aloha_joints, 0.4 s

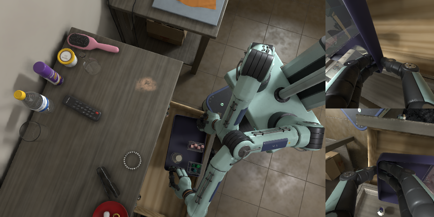R joints -44 41 -10 126 -61 51 15, 431 -76 254, 13 -35 -93, 66 73 -18, 0, tips 0 -14 176, 15 6 176, -15 6 176. L joints -30 77 -73 81 -55 -105 28, 711 103 252, 10 -65 -75, 72 57 -40, 0, tips 0 13 175, 15 -8 177, -15 -9 177. Torso joints 240. Camera 713 -2 1637, -8 -17 -98, -90 45 0
[-0.521, 1.341, -1.268, 1.410, -0.955, -1.841, 0.496, 0.00, 0.000, 0.013, 0.175, 0.015, -0.008, 0.177, -0.015, -0.009, 0.177, -0.768, 0.716, -0.169, 2.194, -1.061, 0.885, 0.262, 0.00, 0.000, -0.014, 0.176, 0.015, 0.006, 0.176, -0.015, 0.006, 0.176, 0.240]

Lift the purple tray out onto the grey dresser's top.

[-0.607, 1.215, -1.325, 1.464, -1.028, -1.897, 0.605, 0.00, 0.000, -0.012, 0.162, 0.015, 0.013, 0.166, -0.015, 0.013, 0.167, -0.802, 0.536, -0.139, 2.184, -1.017, 1.096, 0.054, 0.00, 0.000, 0.014, 0.159, 0.015, -0.007, 0.171, -0.015, -0.013, 0.166, 0.241]
